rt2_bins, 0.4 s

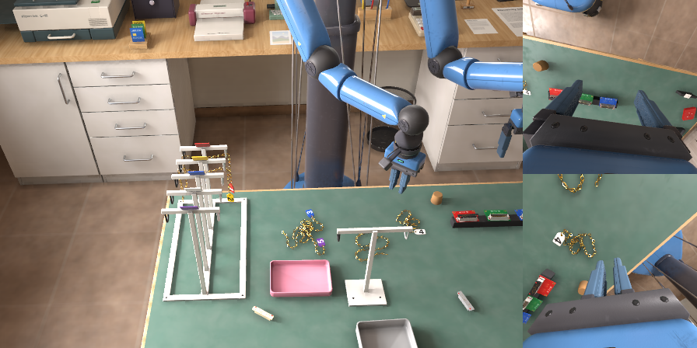R 497 104 78, -2 -2 -100, -63 -77 3, 17. L 463 433 155, 0 0 -100, 0 100 0, 94. Base. Camera 1543 -275 1055, -75 0 -66, 3 100 -3

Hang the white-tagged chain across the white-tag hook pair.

0 128 128 128 128 128 128 208 128 128 128 128 128 128 0 162 118 134
